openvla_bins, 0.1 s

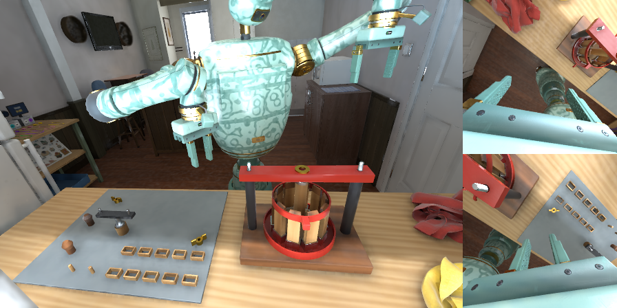R -81 13 570, 9 88 47, -72 38 -58, 38. L 407 -227 599, 9 88 46, -96 21 -21, 110. Base. Camera 543, -9 -88 -47

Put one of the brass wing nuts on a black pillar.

110 135 138 130 143 136 87 128 128 128 128 128 128 255 128 128 128
